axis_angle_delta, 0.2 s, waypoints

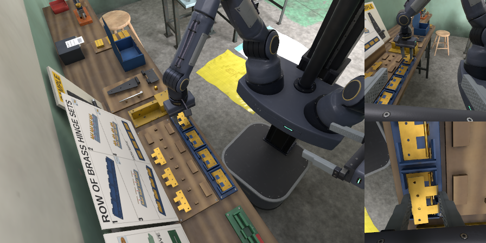R 449 -270 42, -2 1 -100, 95 -30 -2, 40. L 383 174 301, -8 -95 -29, -99 9 -4, 110. Base. Camera 809 158 824, -37 -44 -82, -71 71 -6

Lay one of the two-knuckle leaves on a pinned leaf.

right position: -0.5 0.2 -0.7; rotation: -0.08 0.99 -0.13 0.4; gripper: 3.7
left position: 0.0 0.0 0.0; rotation: -0.05 -0.97 0.24 0.1
base: 0.0 0.0 0.0
